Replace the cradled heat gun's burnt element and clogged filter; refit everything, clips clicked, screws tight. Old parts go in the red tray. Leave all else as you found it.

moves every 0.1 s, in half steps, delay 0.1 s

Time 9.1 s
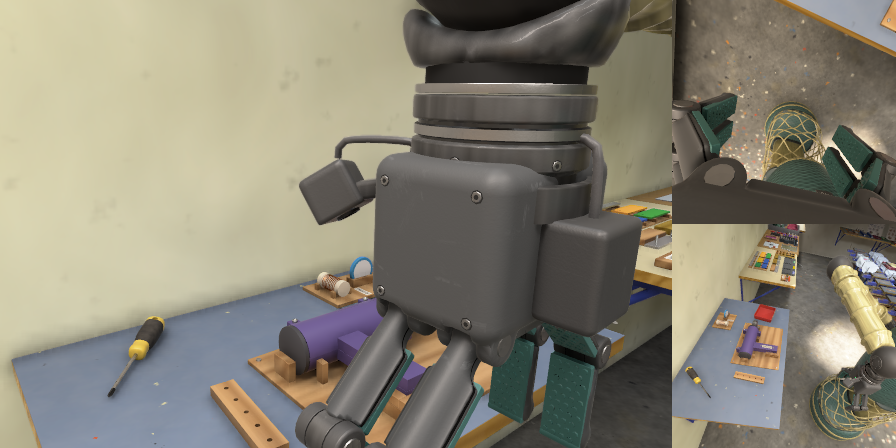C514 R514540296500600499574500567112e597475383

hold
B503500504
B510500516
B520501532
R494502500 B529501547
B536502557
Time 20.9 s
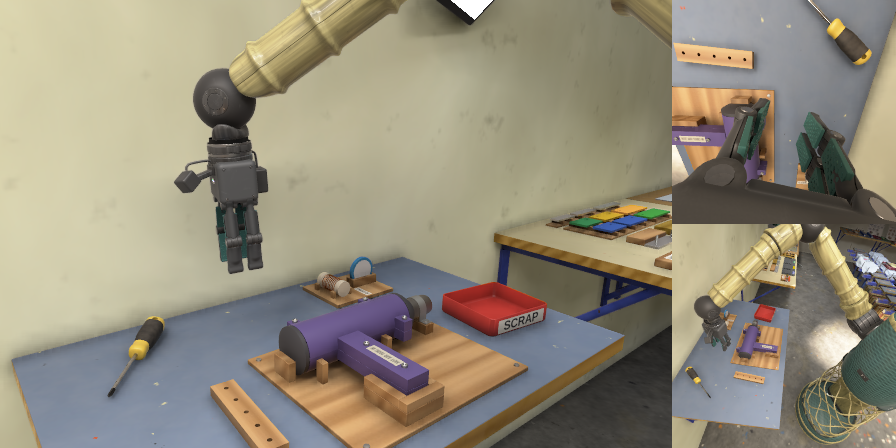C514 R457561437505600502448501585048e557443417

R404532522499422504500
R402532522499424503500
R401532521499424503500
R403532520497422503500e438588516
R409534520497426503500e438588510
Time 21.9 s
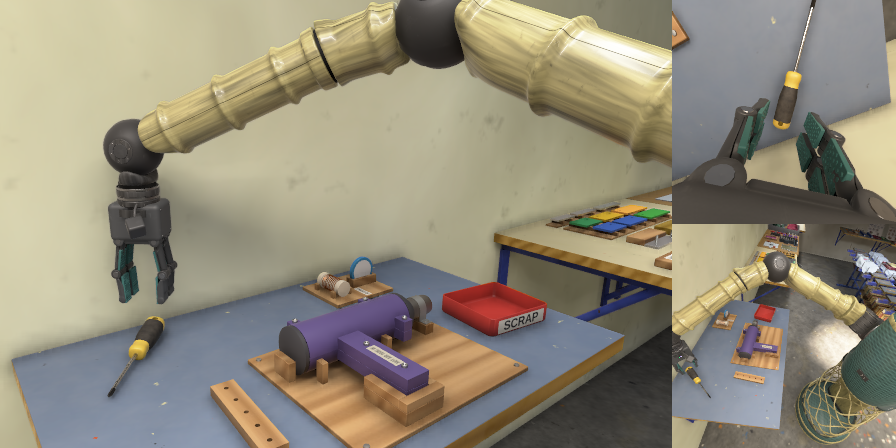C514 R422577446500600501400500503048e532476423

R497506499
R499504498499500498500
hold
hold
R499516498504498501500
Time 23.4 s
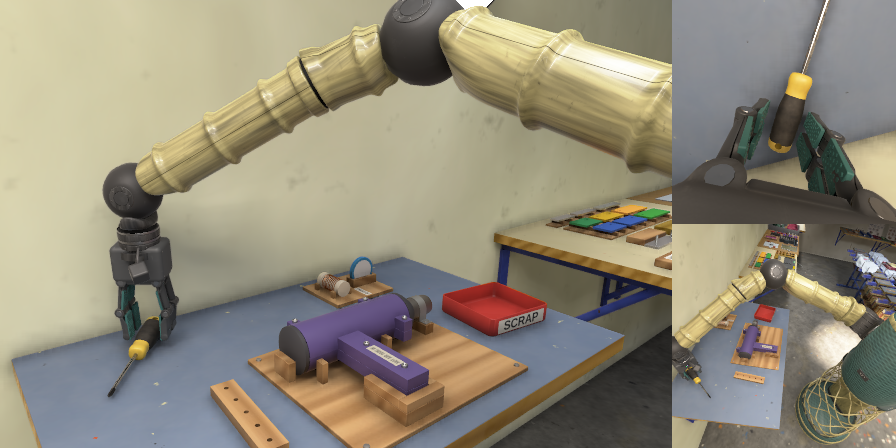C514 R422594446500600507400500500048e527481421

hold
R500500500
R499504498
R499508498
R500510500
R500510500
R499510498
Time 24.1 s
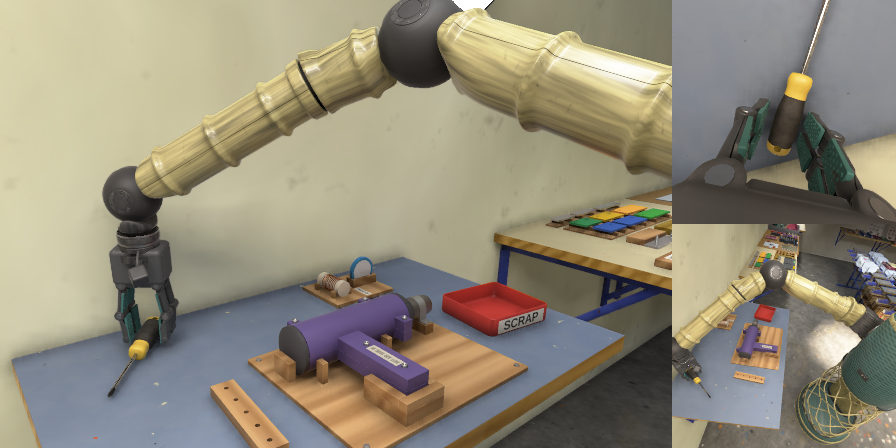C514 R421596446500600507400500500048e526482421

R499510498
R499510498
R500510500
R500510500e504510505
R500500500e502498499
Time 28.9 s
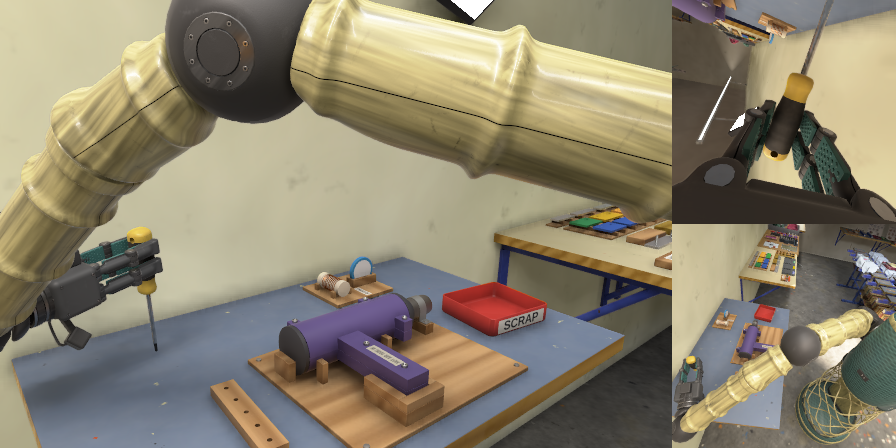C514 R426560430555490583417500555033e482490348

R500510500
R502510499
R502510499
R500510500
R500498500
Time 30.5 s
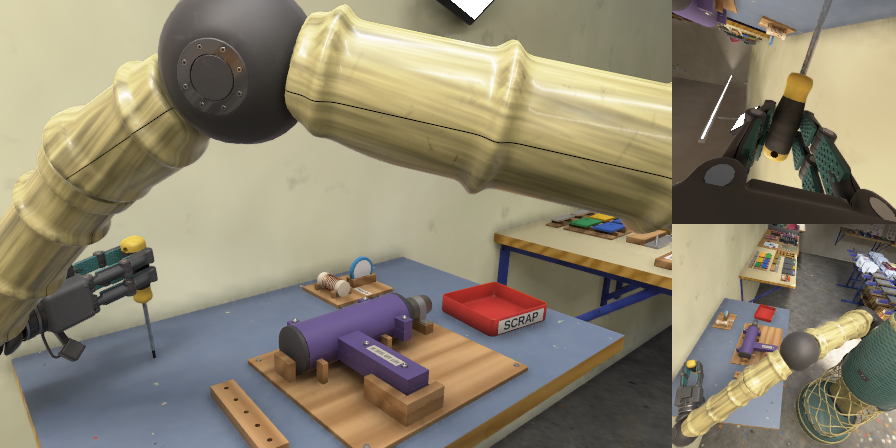C514 R424562426555489583416499555034e481493346

R481510471479500512500
R485510476470500517500
R489508483465500521500
R493506487463500522500e523442534
R498506494463500522500
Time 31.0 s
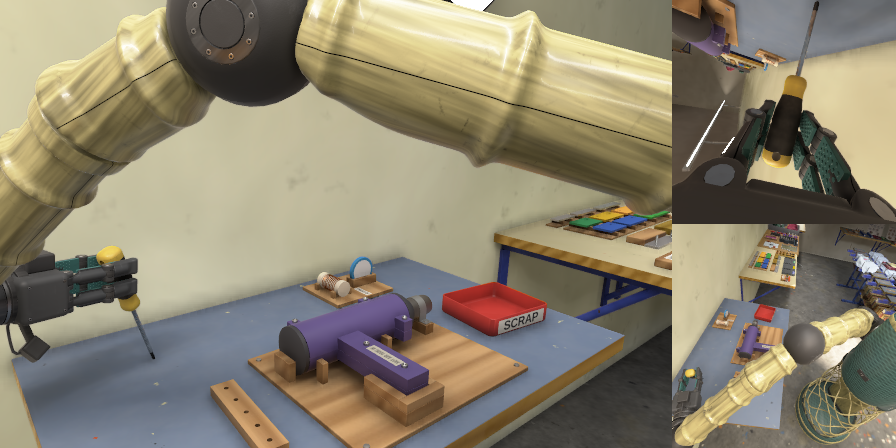C514 R420563420553518583416499554034e484483348

R503504501463500522500
R503502503465500521500
R501502504466502518500
R501500504466502518500
R504500505467500520500
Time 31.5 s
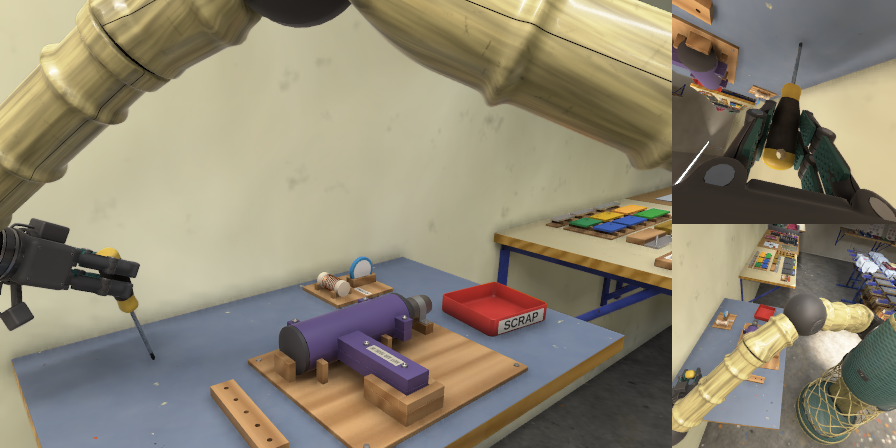C514 R420563420547551572416499555032e493468359

R506500504467500520500
R503500503467500520500e545460567
R501500504467500520500
R500500506468500522500
R502500506468500522500
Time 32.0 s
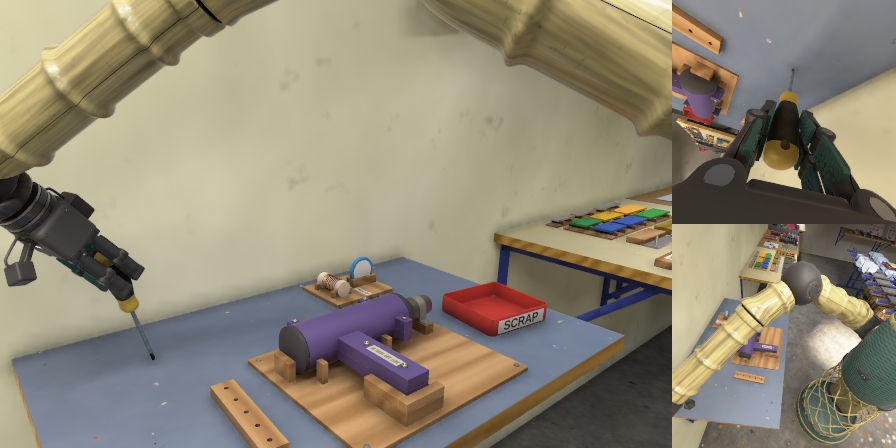C514 R421563421535578552416500555032e504458376

R501500504468500522500
R501500504468500522500
R501500504469500522500
R501500504476500517500
R501500504486500509500
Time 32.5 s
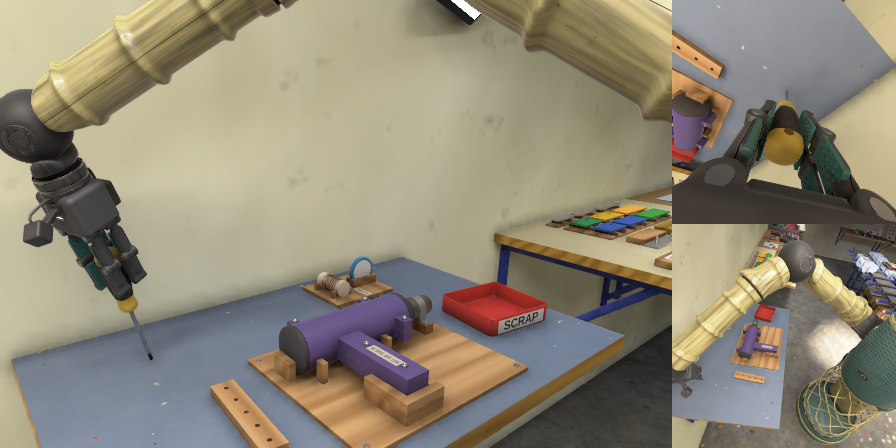C514 R421563421519594529416500555032e517454392

hold
hold
hold
R500500500501500502490
hold
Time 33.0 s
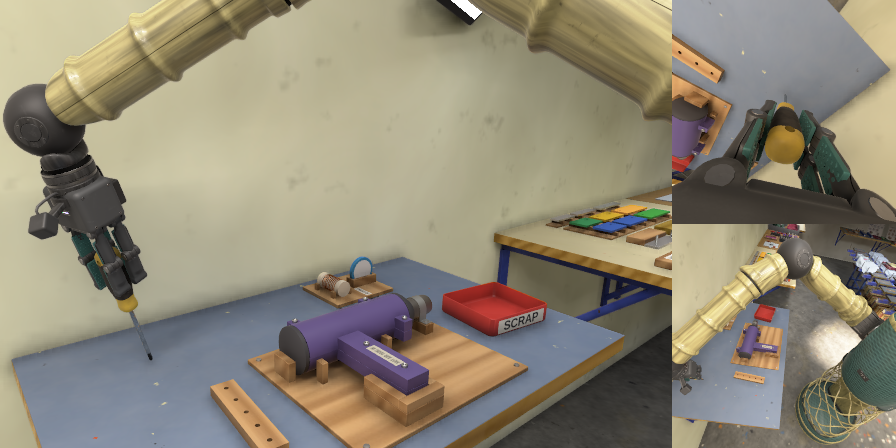C514 R421563422518595527417500555032e518454393

hold
hold
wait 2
R500496500
R500486500e501488504
R500470500e501474504
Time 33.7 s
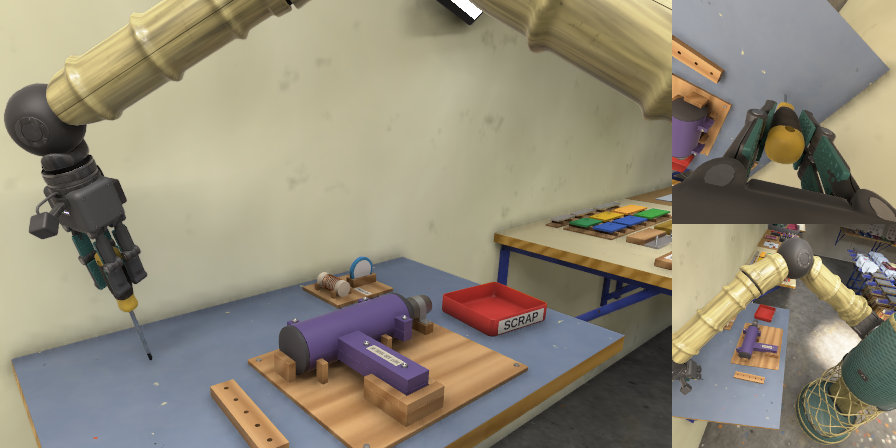C514 R421563422517595527417500555031e518453394

R499456498e500462500
R501448497e501458497
R501456497e500460500
R500458500e498460501
R500456500e498458501
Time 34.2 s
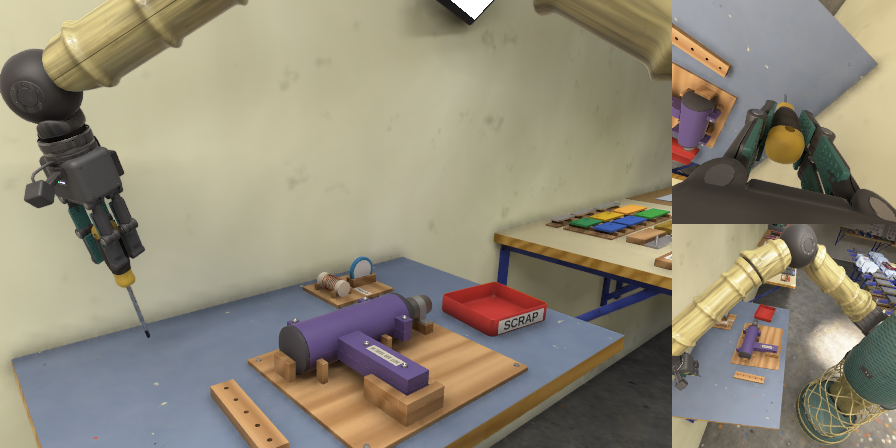C514 R421551422517595527417500555031e519442394

R500456500e500458500
R501460497e497460499
R499458498e497460499
R500458500e498460501
R500458500e498460501
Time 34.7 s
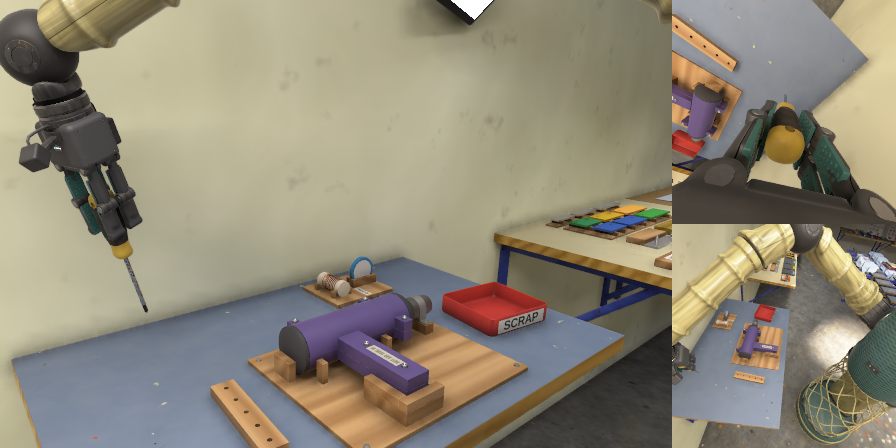C514 R421540422517595527417500555031e519431394

R502464499e498462501
R501474497e496470501
Re496486501
hold
R500500500
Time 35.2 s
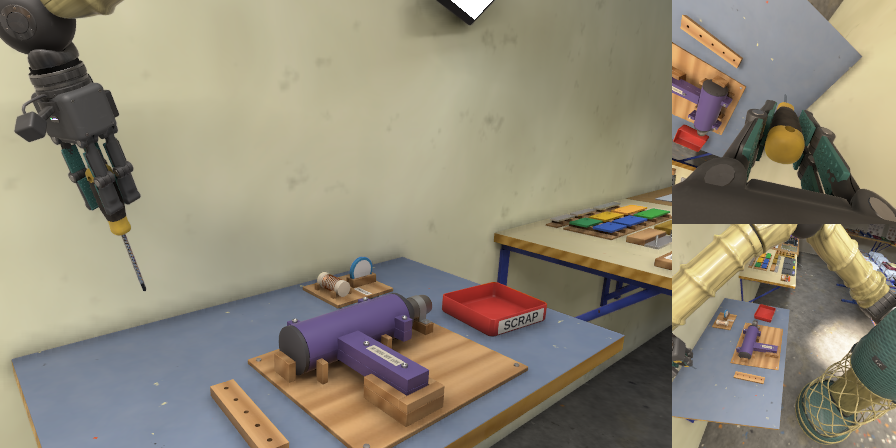C514 R421534422517595527417500555031e518425394

hold
hold
R497498503500516500500
R493498511496534501500
R497498520493552505500
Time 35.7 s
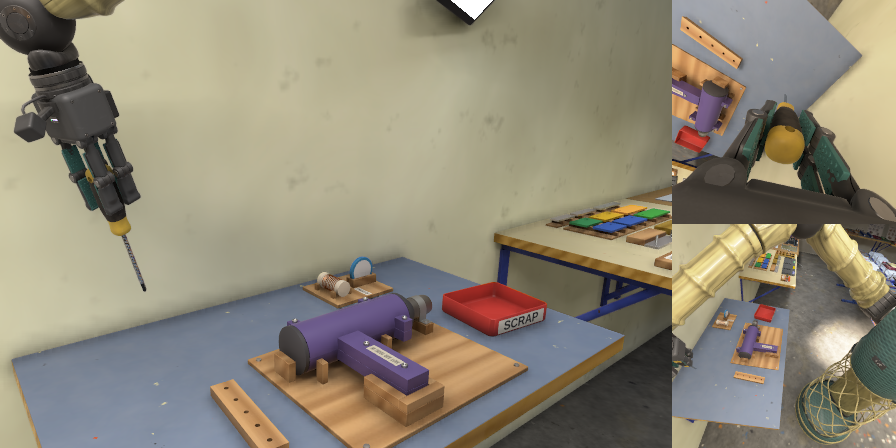C514 R421534422519595525421500562031e517427394

R506496528493568509500
R524494532494588513500e515508529
R540494535495604515500
R556496531495612517500
R569496522498614518500
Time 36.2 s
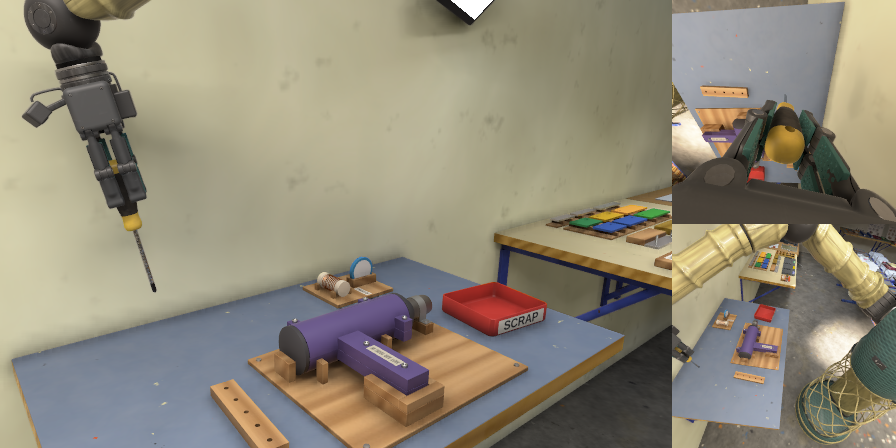C514 R426533430520598503487500599031e523426401

R581492511502614518500
R586492503506612517500
R585494495508612512500e561416470
R583496489509612507500
R577496489506612504500
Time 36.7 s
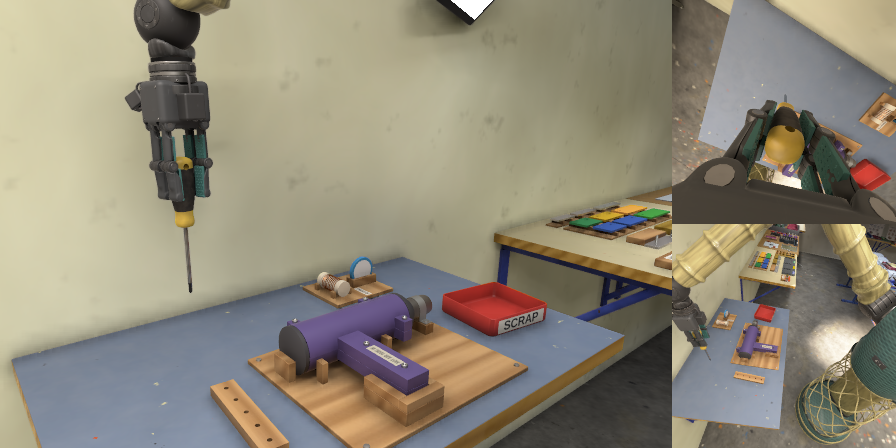C514 R448533432503600495580501560031e539405396

R572496493505614502500
R568496499503614501500
R565498502502612499500
R563498503499612498500
R559498504500612500500e477482430
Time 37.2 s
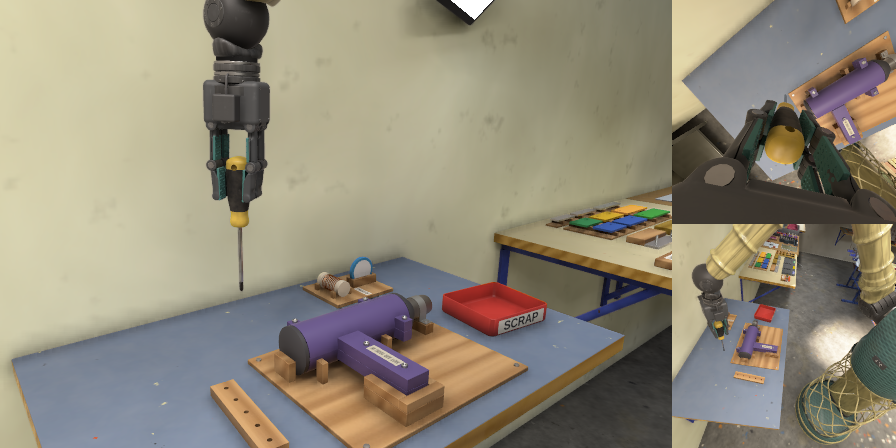C514 R467532432498600499592502460031e538393375

R554498504500612500500e473490431
R548498504500612500500e464498428
R540498505500612500500e455506427
R534498505502612499500e449514429
R525500504502604499500e449522433
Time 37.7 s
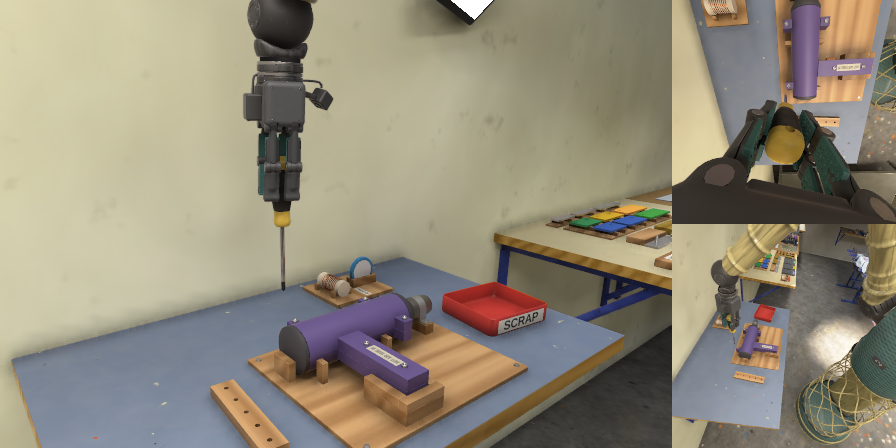C514 R480532433498600501510502401031e529393357

R518500502500590500500e449526442
R510498503500570500500e458526455
R503500503500552500500
R500504500500528500500
R500506500
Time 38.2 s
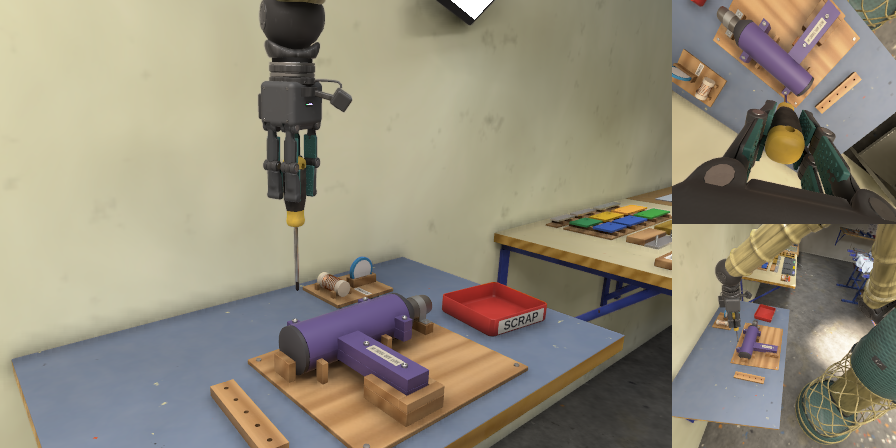C514 R483532434499600503445502416031e520398347

R500508500
R500508500500500500500
R499508498
R501506497
R501502497
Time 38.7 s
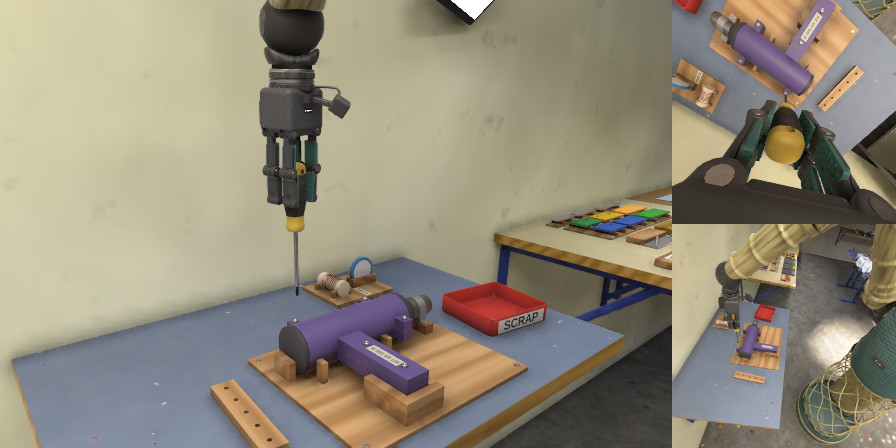C514 R483535434499600503444502417031e519399348

R500500500
hold
hold
hold
hold
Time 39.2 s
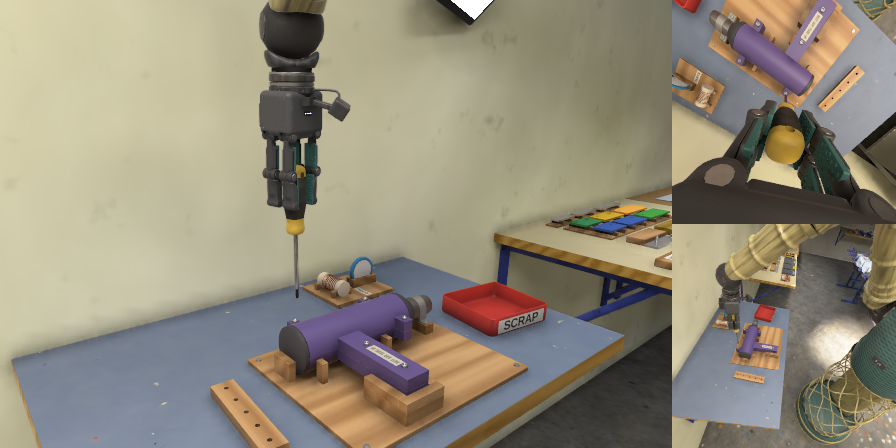C514 R483535435499600503444502417031e519400348

hold
R502516493
R505530490499500503500
R504534492
R501528497
R501522497
